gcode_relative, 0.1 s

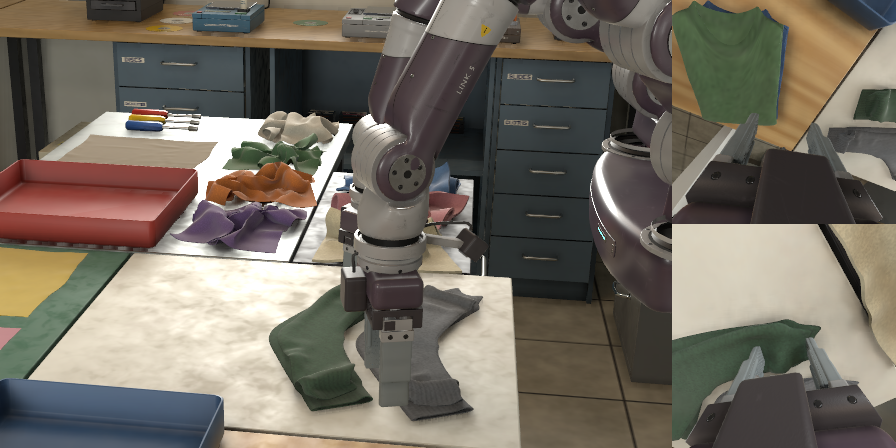R 457 -145 825, 5 -3 -100, -50 -87 0, 61. L 393 359 943, 0 0 -100, 26 -96 0, 70. Base. Camera 336 1318 1456, 11 -93 -34, -99 -12 2

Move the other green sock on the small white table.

T1 G91 G1 X-2.0 Y-1.9 Z-0.2 A1.6 B0.2 C0.0 S69.1
